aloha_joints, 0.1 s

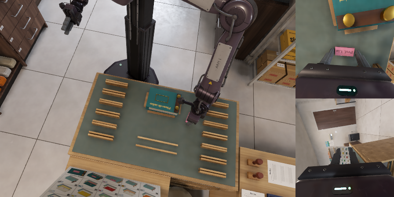R joints -62 34 -14 122 13 26 -76, 288 -160 158, 90 41 -14, -15 0 -99, 26. L joints 38 98 -102 87 -27 8 9, 178 607 27, 0 0 -100, -97 -26 0, 68. Torso joints 904. Base. Camera 604 609 988, -34 -22 -91, -65 76 6
[0.671, 1.704, -1.772, 1.522, -0.476, 0.148, 0.158, 0.62, -1.081, 0.602, -0.240, 2.124, 0.232, 0.456, -1.329, 0.23, 0.904, 0.000, 0.000, 0.000]

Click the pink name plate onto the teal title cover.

[0.671, 1.703, -1.770, 1.524, -0.479, 0.147, 0.159, 0.33, -1.081, 0.602, -0.240, 2.124, 0.232, 0.456, -1.329, 0.23, 0.904, 0.000, 0.000, 0.000]
